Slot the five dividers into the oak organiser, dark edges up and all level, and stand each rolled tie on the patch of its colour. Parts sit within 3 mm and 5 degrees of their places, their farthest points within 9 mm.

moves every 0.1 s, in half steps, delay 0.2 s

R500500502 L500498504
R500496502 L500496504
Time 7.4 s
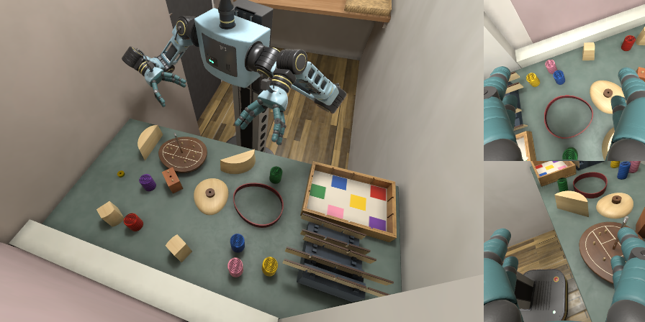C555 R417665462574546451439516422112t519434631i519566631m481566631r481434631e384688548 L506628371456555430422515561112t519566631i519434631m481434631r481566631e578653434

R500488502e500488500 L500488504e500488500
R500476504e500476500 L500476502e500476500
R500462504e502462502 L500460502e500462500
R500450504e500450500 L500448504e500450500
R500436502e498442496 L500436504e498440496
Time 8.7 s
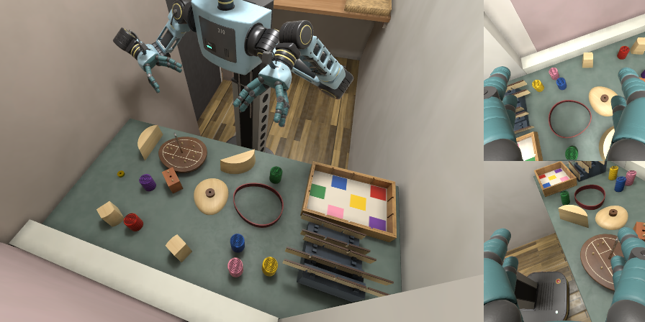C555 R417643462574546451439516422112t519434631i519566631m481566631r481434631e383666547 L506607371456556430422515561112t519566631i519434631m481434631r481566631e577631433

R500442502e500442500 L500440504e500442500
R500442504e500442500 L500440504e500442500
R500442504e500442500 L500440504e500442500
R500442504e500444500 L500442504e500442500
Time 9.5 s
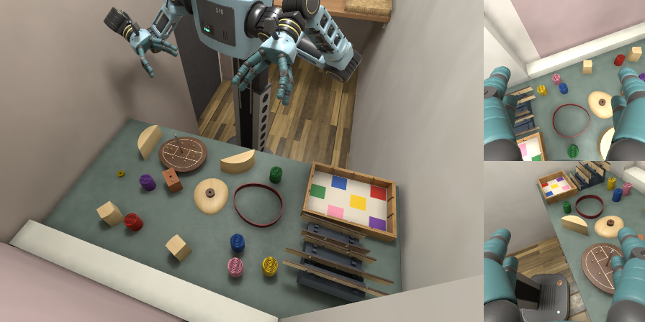C555 R417624462574546451439516422112t519434631i519566631m481566631r481434631e384648547 L506588371456556430422514561112t519566631i519434631m481434631r481566631e577613433

R500446504e502444502 L500444504e500444502
R500454504e506448506 L500454502e502450506
R500466504e506460506 L500466502e502462506
hold
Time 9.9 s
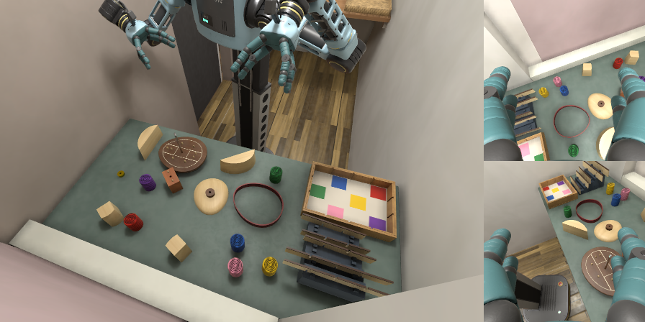C555 R417616462574546451439516422112t519434631i519566631m481566631r481434631e384639547 L506580371456556430422514561112t519566631i519434631m481434631r481566631e578604433

hold
hold
L500496504
hold
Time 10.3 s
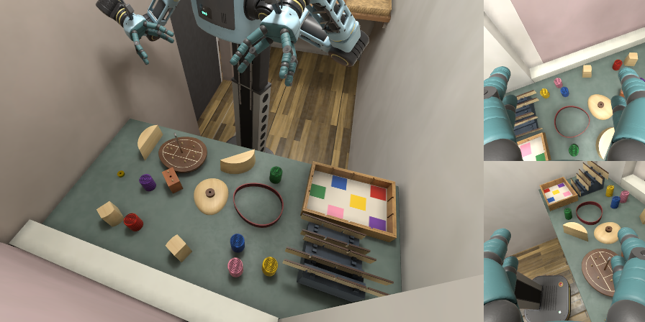C555 R417613462574546451439516422112t519434631i519566631m481566631r481434631e384636548 L506577371456556430422515561112t519566631i519434631m481434631r481566631e578601434

hold
R502498504
hold
B505505503
B513513509
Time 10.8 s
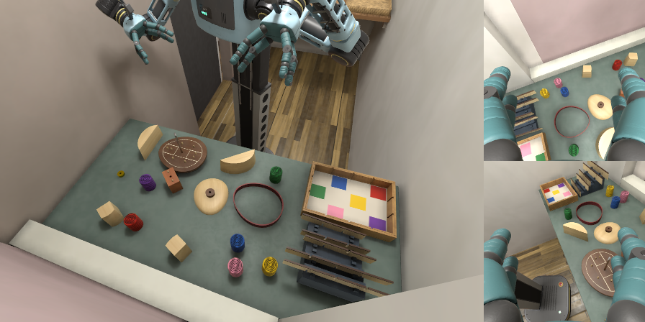C555 R417613462574546451439516422112t519434631i519566631m481566631r481434631e384636547 L506577371456556430422515561112t519566631i519434631m481434631r481566631e578601434

B523522515
B531531521
B538538525
B543543528
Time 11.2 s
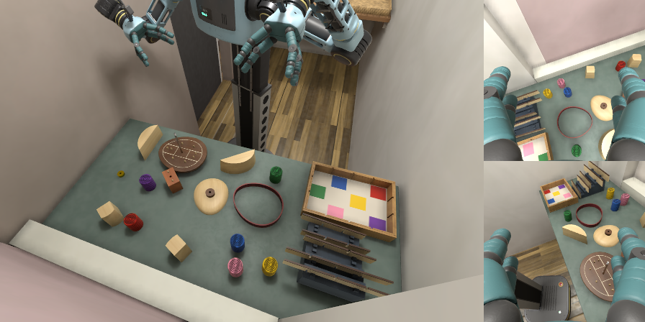C555 R419613453576546453441516420112t519434631i519566631m481566631r481434631e384636531 L511576365458555428420515558112t519566631i519434631m481434631r481566631e582601426

B545545530
B545545530
B543543529
B539539526
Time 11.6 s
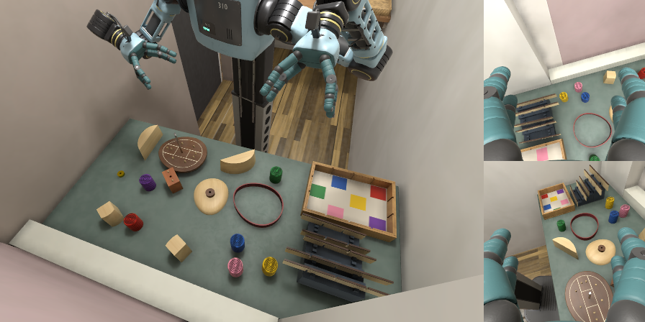C555 R429613419579546460448516416112t519434631i519566631m481566631r481434631e387636496 L527577339464556425415514551112t519566631i519434631m481434631r481566631e593601408

B533533522
B526525517
B517517511
B508508505
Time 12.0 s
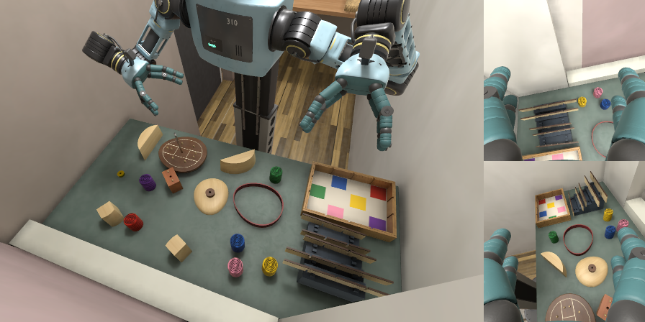C555 R439613393582546466455516412112t519434631i519566631m481566631r481434631e391636470 L543577320469556423412514545112t519566631i519434631m481434631r481566631e602601395

hold
hold
hold
hold
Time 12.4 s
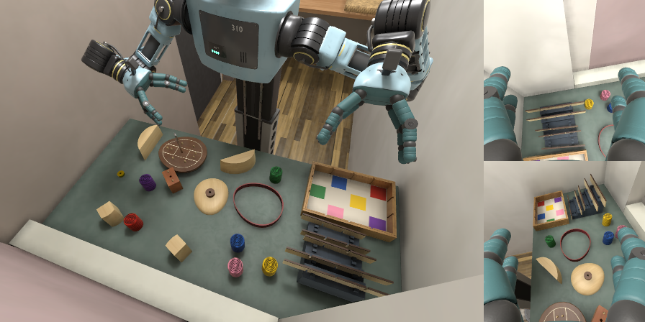C555 R441613389583546467456516412112t519434631i519566631m481566631r481434631e392636466 L546576318471555422411515544112t519566631i519434631m481434631r481566631e604601393

hold
hold
hold
hold
